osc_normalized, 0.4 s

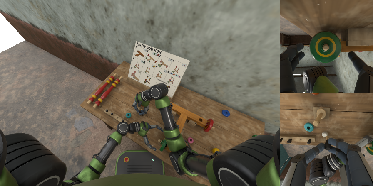R 398 2 156, -20 15 -97, -41 -91 -5, 6, tips 0 -11 145, 12 12 146, -12 11 146. L 243 -115 76, -45 -81 -38, 85 -52 11, 108, tips 0 63 145, 12 -62 147, -12 -62 146. Base. Head 0 57. Camera 101 0 841, 54 0 -84, 0 -100 0

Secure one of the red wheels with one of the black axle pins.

[-0.072, -0.597, 0.085, -0.023, -0.011, -0.417, 1.00, 0.000, 0.000, 0.000, 0.000, 0.000, 0.000, 0.000, 0.000, 0.000, 0.234, 0.373, 0.096, 0.135, -0.149, -0.030, -0.71, 0.000, 0.000, 0.000, 0.000, 0.000, 0.000, 0.000, 0.000, 0.000, 0.000, 0.000, 0.000, 0.000, 0.000]
